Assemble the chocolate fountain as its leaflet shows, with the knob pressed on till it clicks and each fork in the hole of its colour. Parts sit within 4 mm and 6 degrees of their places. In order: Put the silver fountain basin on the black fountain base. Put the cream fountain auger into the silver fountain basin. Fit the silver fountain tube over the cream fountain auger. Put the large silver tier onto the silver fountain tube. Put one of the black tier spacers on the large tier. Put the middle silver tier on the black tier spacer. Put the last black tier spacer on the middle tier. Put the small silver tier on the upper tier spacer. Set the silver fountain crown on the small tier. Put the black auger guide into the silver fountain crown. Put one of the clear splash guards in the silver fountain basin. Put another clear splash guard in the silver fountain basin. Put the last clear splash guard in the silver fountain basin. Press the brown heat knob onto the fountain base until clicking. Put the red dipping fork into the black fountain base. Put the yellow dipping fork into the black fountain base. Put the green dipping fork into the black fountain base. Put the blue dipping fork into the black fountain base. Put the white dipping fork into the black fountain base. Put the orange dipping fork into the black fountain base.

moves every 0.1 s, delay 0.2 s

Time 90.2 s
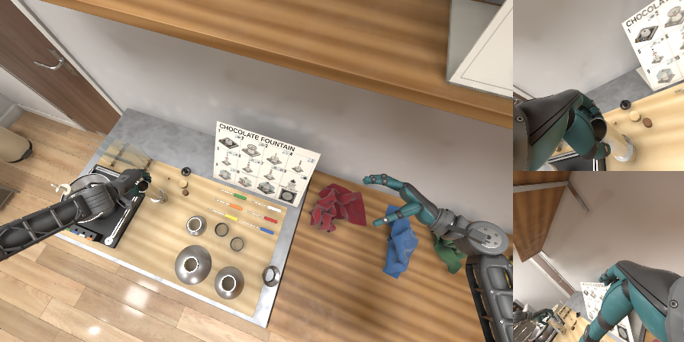C569 R581645282406535499499500600096t515488623i521606624m504606625r487607622e618623169 L396700309500600500491500400040t515483624i524428625m507427625r490460559e366590224 E500568

L490464499500496500500t503468491i498517496m499516495r500499499
L483459497500494500500
L480455496500493500500r499498499
L479454496500492500500
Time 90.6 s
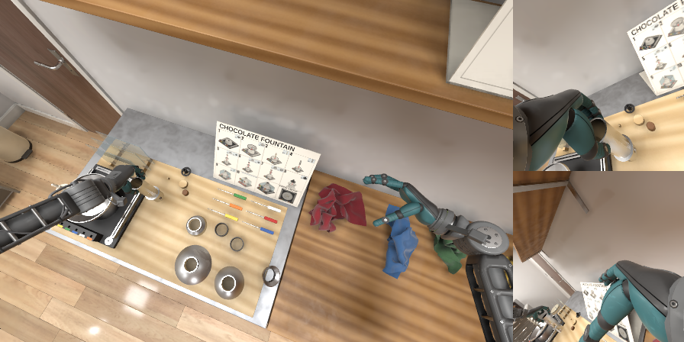C569 R581645282406535499499500600096t515488623i521606624m504606625r487607622e618623169 L394689309500600500494500400040t515483624i524429625m506427625r490458556e364584219 E500568

L479453496500492500500
L478453495500492500500
L477454495500492500500
L476455496500492500500e499489475
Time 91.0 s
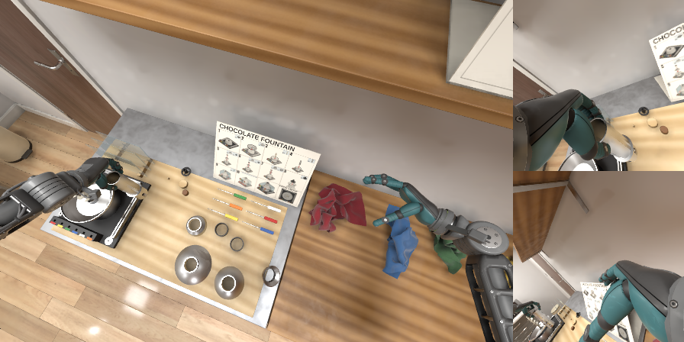C569 R581645282406535499499500600096t515488623i521606624m504606625r487607622e618623169 L385669307500600501506501400040t515483624i524429626m506427625r489456555e361574208 E500568

L474456496500492500500e499492476
L471457496500492500500e501494478
L467460497500492500500
L463465497500492500500
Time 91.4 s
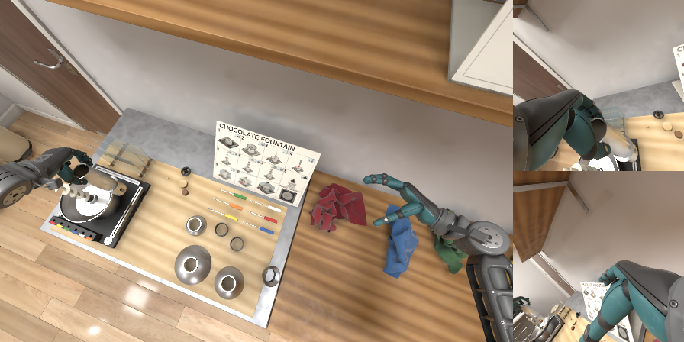C569 R579641283406535501501500600096t515488623i521606624m504606625r487607622e615619169 L374645308500600501516501401040t515483624i524429626m506427626r489456555e357565201 E500568

L458470498500492500500
L455475499500492500500
L453480499500492500500
L452484499500493500500
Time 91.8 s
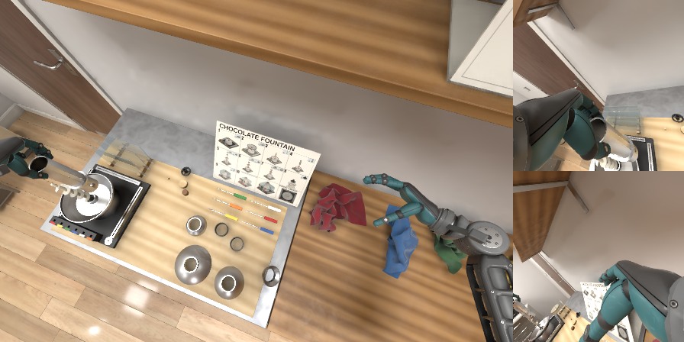C569 R579641283406535501501500600096t515488623i521606624m504606625r487607622e615619169 L355629307500600501530501404040t515483624i524429626m506427626r489456555e358563194 E500568

L456489500500494500500
L463494501500495500500
L477500500500497501500
L490505500500498501500
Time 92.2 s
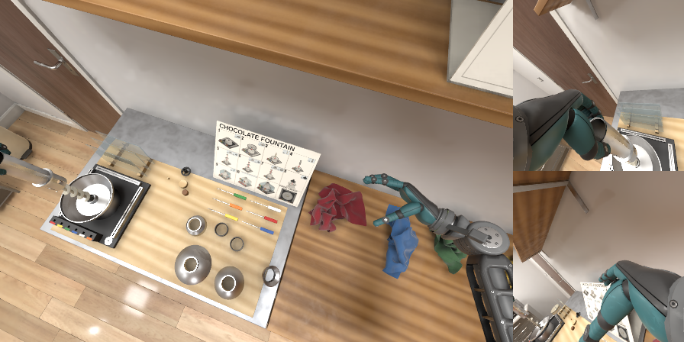C569 R579641283406535501501500600096t515488623i521606624m504606625r487607622e615619169 L338624306501600501538500408040t515483624i524429626m506427625r489456555e358562194 E500568

hold
hold
hold
hold
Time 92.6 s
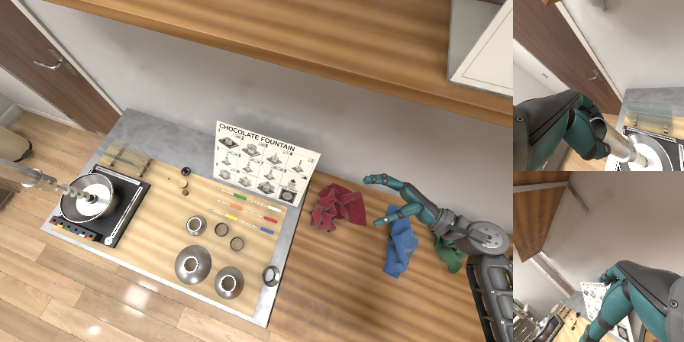C569 R579641283406535501501500600096t515488623i521606624m504606625r487607622e615619169 L331625307500600501541500409040t515483624i524429626m506427626r489456555e358563196 E500568

hold
hold
hold
L500502500
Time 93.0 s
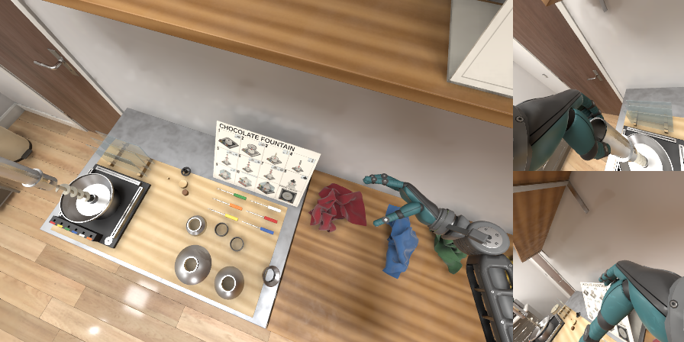C569 R579641283406535501501500600096t515488623i521606624m504606625r487607622e615619169 L331625307500600501541501409040t515483624i524429626m506427626r489456555e358563196 E500568

L500506500
L500508500
L500507501
L499507500
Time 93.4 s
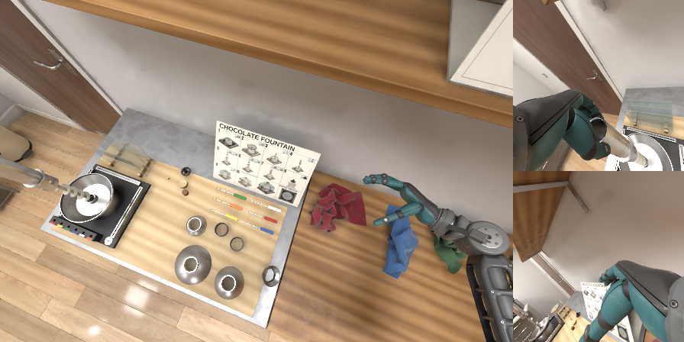C569 R579641283406535501501500600096t515488623i521606624m504606625r487607622e615619169 L331627307500600501541501409040t515483624i524429626m506427626r489456555e358563196 E500568

L499508500
L500508500
L500508500
L500508501
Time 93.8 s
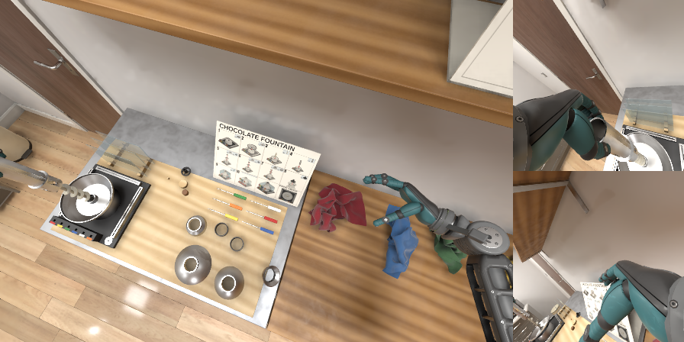C569 R579641283406535501501500600096t515488623i521606624m504606625r487607622e615619169 L331630307500600501541501409040t515483624i524429626m506427626r489456555e358563197 E500568

L500508501
L500507500
L500507500
L500508500
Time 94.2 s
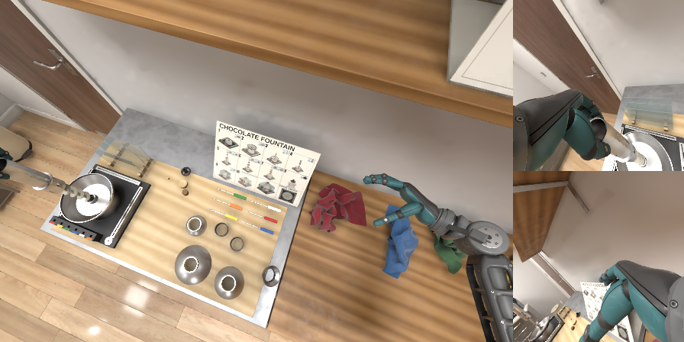C569 R579641283406535501501500600096t515488623i521606624m504606625r487607622e615619169 L331634307500600501541501409040t515483624i524429626m506427625r489456555e358563198 E500568

L500508500
L500508500
L499507500
L499507500
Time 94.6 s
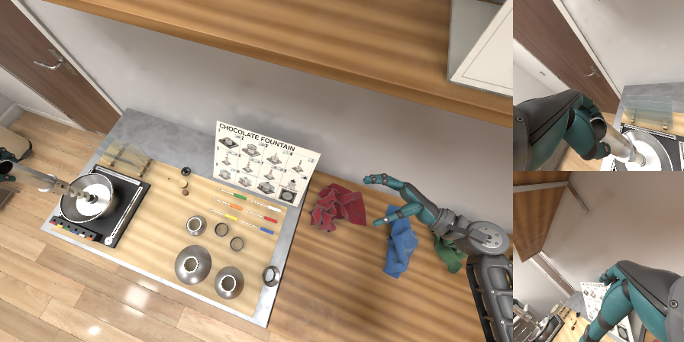C569 R579641283406535501501500600096t515488623i521606624m504606625r487607622e615619169 L331638307500600501541500409040t515483624i524429626m506427626r489456555e358564199 E500568

L500508500t502468491i497517495m501516494
L500508501
L500508500
L500507500
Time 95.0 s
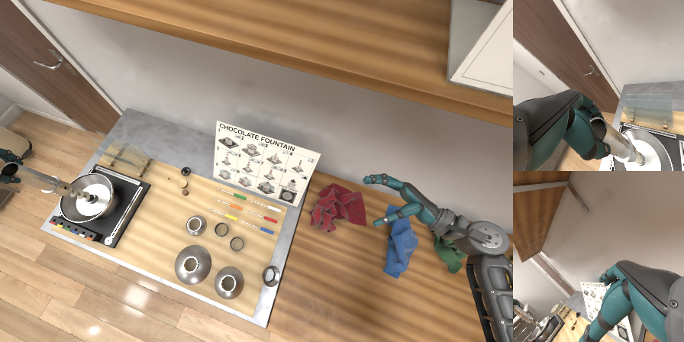C569 R579641283406535501501500600096t515488623i521606624m504606625r487607622e615619169 L331642307500600501541501409040t515483624i524429626m506427625r489456555e358564200 E500568

L500507500
L500507501
L500508500
L499508500
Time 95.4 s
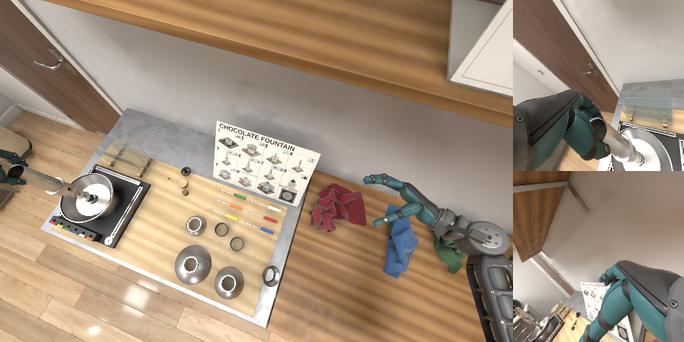C569 R579641283406535501501500600096t515488623i521606624m504606625r487607622e615619169 L331646307500600501541501409040t515483624i523429625m507427625r489456555e357565201 E500568

L499508500
L500508500
L500508500
L500507501
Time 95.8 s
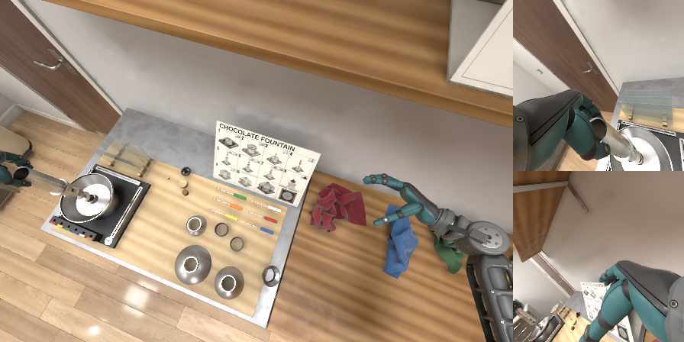C569 R579641283406535501501500600096t515488623i521606624m504606625r487607622e615619169 L331649307500600501541501409040t515483624i523429625m507427625r489456555e357565203 E500568

L500507501
L500508500
L500508500
L499508500
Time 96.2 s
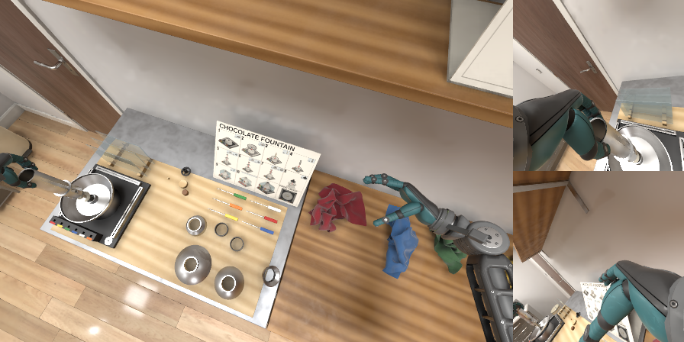C569 R579641283406535501501500600096t515488623i521606624m504606625r487607622e615619169 L331654307500600501541501409040t515483624i523429625m507427625r489456555e357566204 E500568

L499507500
L500507500
L500507501
L500508500
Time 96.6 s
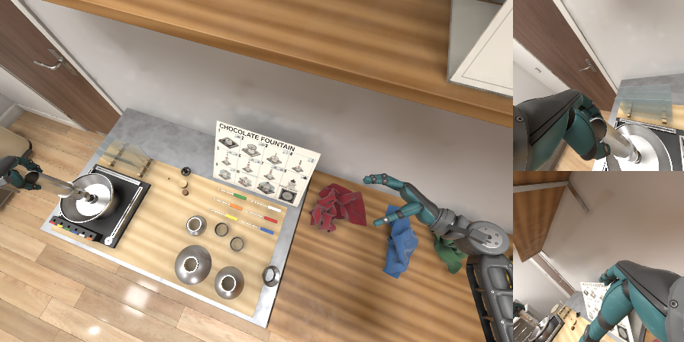C569 R579641283406535501501500600096t515488623i521606624m504606625r487607622e615619169 L331658307500600501541501409040t515483624i523429625m507427625r489456555e357567206 E500568

L500508500
L500508500
L500507500
L499507500
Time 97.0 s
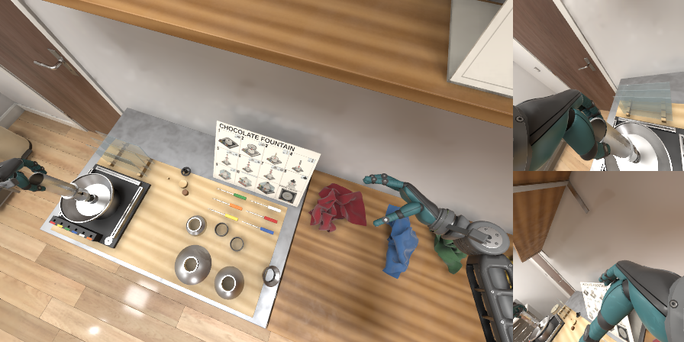C569 R579641283406535501501500600096t515488623i521606624m504606625r487607622e615619169 L331661307500600501541500409040t515483624i523429625m507427625r489456555e357568207 E500568

L499508501
L500508501
L500508500499500501500
L499508500
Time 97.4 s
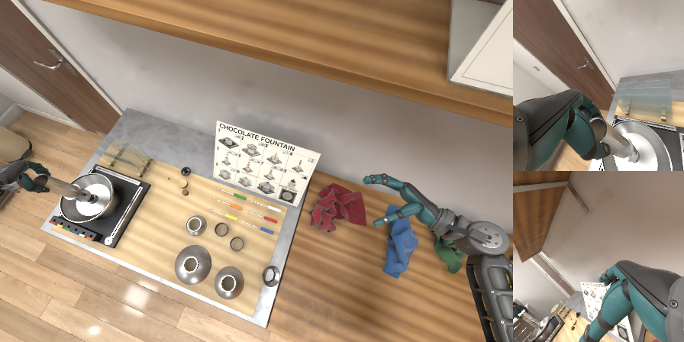C569 R579641283406535501501500600096t515488623i521606624m504606625r487607622e615619169 L331665307500600501541501409040t515483624i523429625m507427625r489456555e358570210 E500568

L500507500t504468491m498516494
L500507500
L500508500
L500508500
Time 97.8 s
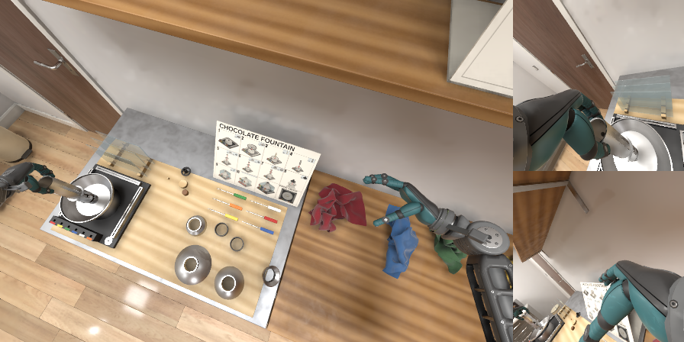C569 R579641283406535501501500600096t515488623i521606624m504606625r487607622e615619169 L331669307500600500541500409040t515483624i523429625m507427625r489456555e358571211 E500568

L499508500
L499508501
L500508501
L500507500
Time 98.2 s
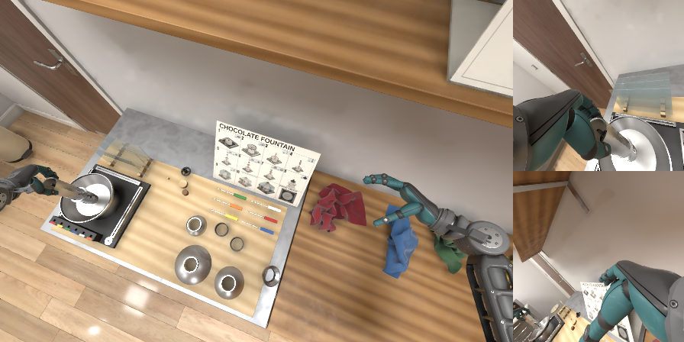C569 R579641283406535501501500600096t515488623i521606624m504606625r487607622e615619169 L331673307500600500541500409040t516483624i523429625m506428625r489456555e358572213 E500568

L499507500t501468491
L500504500
hold
hold
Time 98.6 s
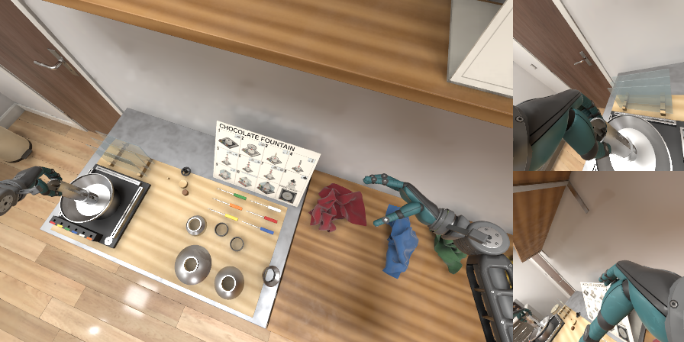C569 R579641283406535501501500600096t515488623i521606624m504606625r487607622e615619169 L331676307500600500541500409040t516483624i523429625m506428625r489456555e358574215 E500568

hold
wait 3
L499500500t500483497i500508498m500508498
Lt500499500i500501500m500501500
L500500500t500502500i500498500m500498500
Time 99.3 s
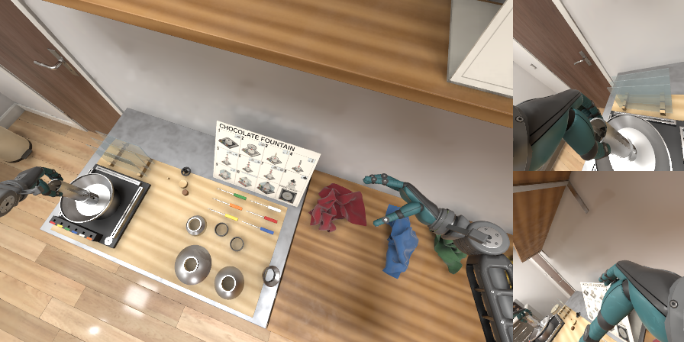C569 R579641283406535501501500600096t515488623i521606624m504606625r487607622e615619169 L331677307500600500541500409040t515483624i523429625m506428625r489456555e359574215 E500568

Lt500504500i499496500m500496500
Lt500508500i500489500m500490500r500501502
Lt500510499i500484499m500486499r501503506
Lt500506500i501489500m500490500r501502507
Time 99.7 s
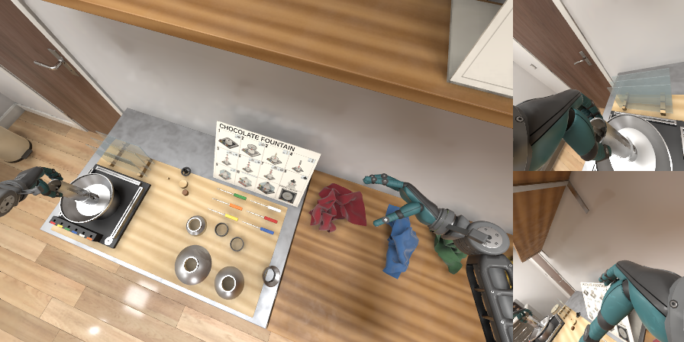C569 R579641283406535501501500600096t515488623i521606624m504606625r487607622e615619169 L331677307500600500541500409050t515488625i523424626m506423626r489457556e359574215 E500568

Li501496500m500496500r501502507
Lt500499500r500501505
hold
Lr500500502
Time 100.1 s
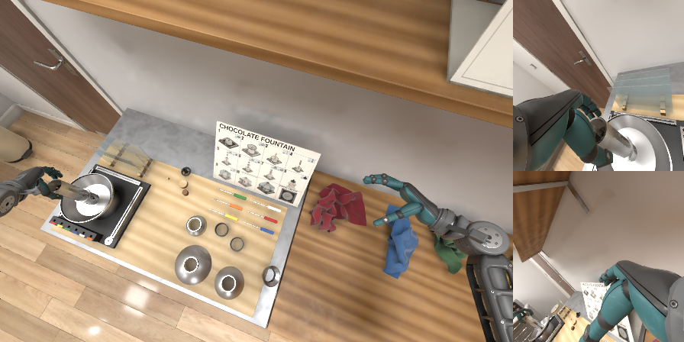C569 R579641283406535501501500600096t515488623i521606624m504606625r487607622e615619169 L331677307500600500541500409066t515494624i524413625m506413625r490459563e359574215 E500568

Lm501500500
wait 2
Lt508508500i497494500m498487500r500501504
Lr499499507
Li497494500m498487500r498499507
Li499495500m499487498r498498507
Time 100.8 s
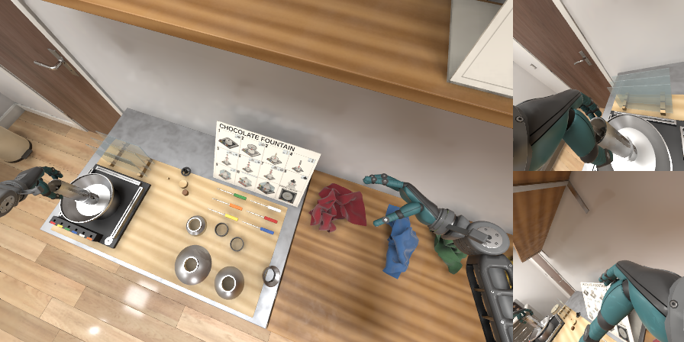C569 R579641283406535501501500600096t515488623i521606624m504606625r487607622e615619169 L331677307500600500541500409072t518496624i522411626m506407626r490460568e359574215 E500568

Lt500501500i500496500m500487498r499498507
Li500496500m500487497r500497507
Lm500487496r500497507
Li500499500m500487496r500496507
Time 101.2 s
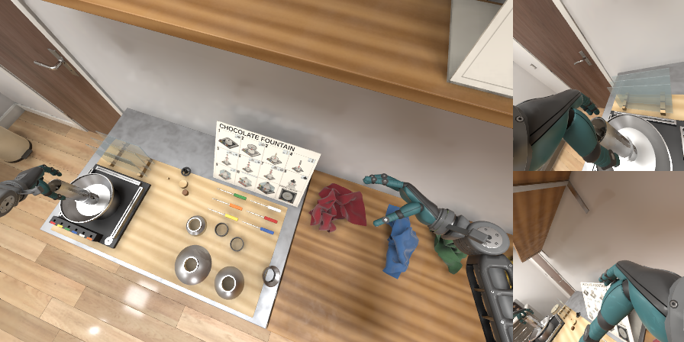C569 R579641283406535501501500600096t515488623i521606624m504606625r487607622e615619169 L331677307500600500541500409087t523501624i521405626m504392624r488459576e359574215 E500568

Lm500487495r500496507
Lm500487494r500495507
Lm500488493r500495507
Lm500489494r500494506
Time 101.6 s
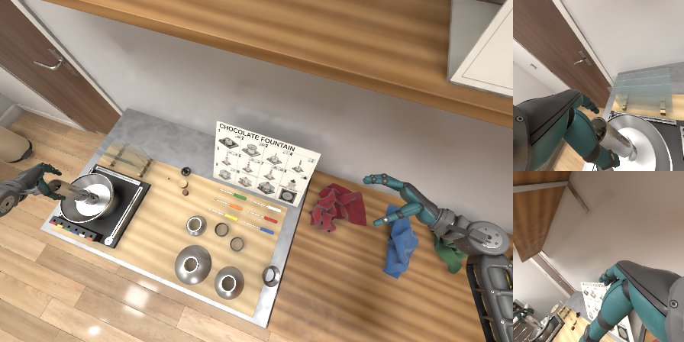C569 R579641283406535501501500600096t515488623i521606624m504606625r487607622e615619169 L331677307500600500541500409096t522501624i521403626m504376620r488454585e359574215 E500568

L500499500m500492496r500494506
L500495500m500495497r500493506
L501492501500501499500m500495498r500493506
L507497504501504498500m500496498r499493505
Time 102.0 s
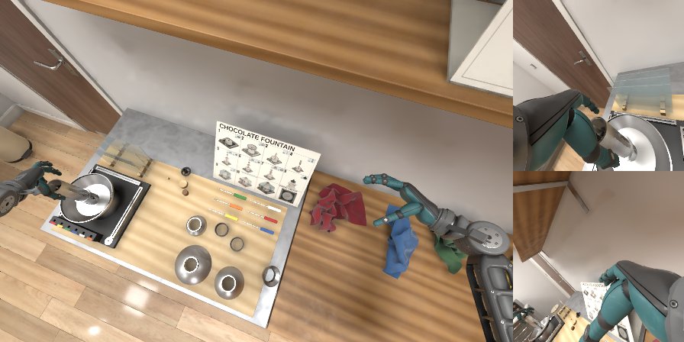C569 R579641283406535501501500600096t515488623i521606624m504606625r487607622e615619169 L331677307500600500541500409096t522501624i521403626m504362612r488447593e359574215 E500568

L515505507502507496500m500496498r499492505
L522513507502510494500m500496497r499492505
L524517507502512493500m500496497r500491504
L528522503502512493500m500496498r500491504
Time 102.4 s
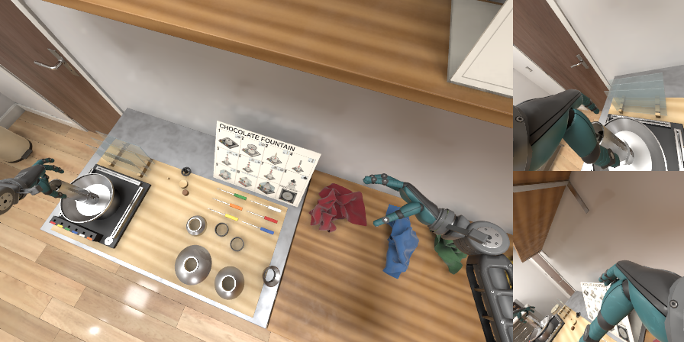C569 R579641283406535501501500600096t515488623i521606624m504606625r487607622e615619169 L335676309503600501536500407096t522501624i521403626m504357610r488439600e359574215 E500568

L535530497500512492500m500497498r501491504e504520503
L543535492499513490500m500497498r501492504
L552542484497516487500m500496496r501492504
L560547477496518486500r501493504
